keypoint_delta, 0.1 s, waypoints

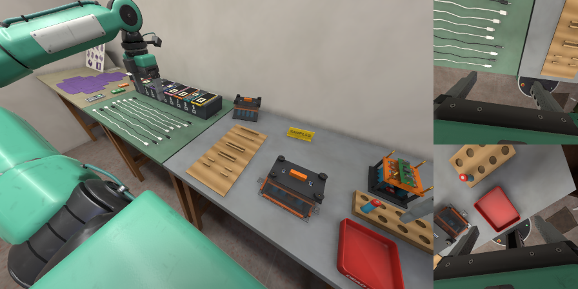R 400 290 59, 0 100 0, 50 0 -87, 110. L -239 214 512, 3 100 -1, 80 -3 -60, 110. Base. Head 35 42. Camera 460, 0 67 74, 100 0 0

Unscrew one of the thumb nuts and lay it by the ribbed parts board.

R500500501499500500500499500 L494519499510491488523507503 B500500500
